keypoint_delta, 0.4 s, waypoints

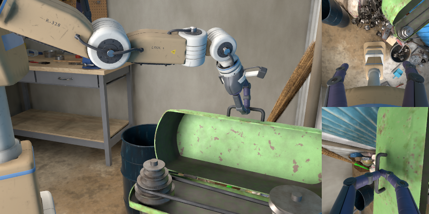R 250 275 833, 46 80 38, -37 57 -73, 0, tips 0 4 135, 0 15 148. L -225 60 903, 0 100 0, 42 0 -91, 126, tips 0 75 146, 0 -74 147. Camera 1366, 0 32 95, 100 2 0

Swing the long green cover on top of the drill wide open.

R500516502498499504498499505t500487509i500486495 L501500501500500499501500499
